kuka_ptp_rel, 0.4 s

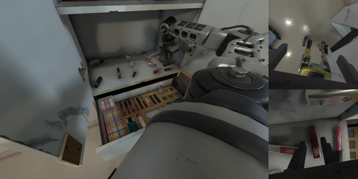R joints 84 96 -81 85 -109 96 -82, 292 -660 1011, -12 -31 -94, -94 35 0, 32. L joints 139 36 -101 89 -50 107 -119, 385 165 1270, 0 -2 -100, 9 -100 2, 110. Torso joints 437. Base. Head -50 45. Camera 92 -62 1313, 45 -54 -71, -77 -64 0

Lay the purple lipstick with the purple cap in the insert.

R: PTP_REL {A1 -0.19, A2 0.10, A3 -0.17, A4 -0.06, A5 0.03, A6 -0.52, A7 -0.30}
